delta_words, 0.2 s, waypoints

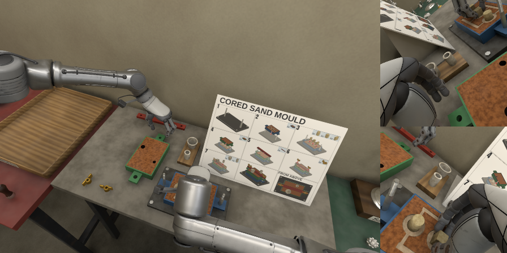R 52 644 309, 0 100 0, 28 0 96, 15, tips 16 34 134, 26 66 135, 6 65 135, -11 47 60. L -78 640 561, 0 100 0, -94 0 35, 52, tips 13 -17 134, 25 -85 135, 7 -85 135, -11 -44 71. Base. Camera 707, 5 73 68, 100 -7 0

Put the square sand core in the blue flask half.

R up 1t500501500i500501500m500501500r500499500 L right 0 open 1t500500500i500501500m500500500r500500500 B500500500
